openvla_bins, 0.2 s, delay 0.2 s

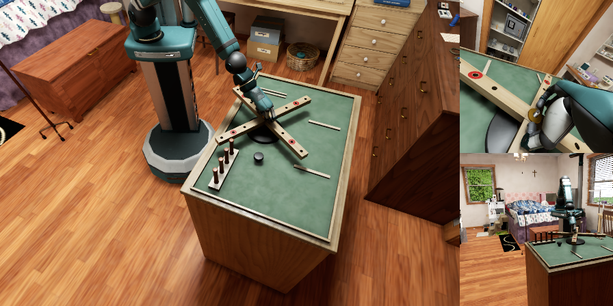R 143 -138 965, 24 54 81, 53 62 -57, 23, tips 17 20 107, 18 70 109, 7 45 63. Base. Camera 767, -1 -61 -79

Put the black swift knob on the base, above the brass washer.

128 117 113 128 128 128 56 128 129 128 127 129 127 128 128 132 128 128 128
